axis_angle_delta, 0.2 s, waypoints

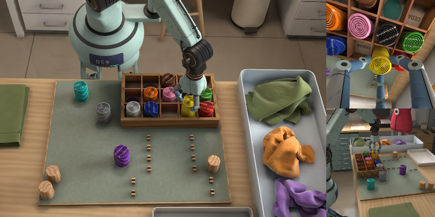R 402 311 945, 0 0 -100, 29 96 0, 47, tips 0 -32 146, 27 16 146, -27 15 146. Base. Camera 1337 86 2206, -58 8 -81, 7 100 5

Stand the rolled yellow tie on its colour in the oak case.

position: 0.0 0.0 -2.5; rotation: 0.54 0.84 -0.03 0.4; gripper: 3.2; thumb: 0.0 1.2 -0.4; index: -1.5 -0.8 -0.6; middle: 1.5 -0.8 -0.6
base: 0.0 0.0 0.0
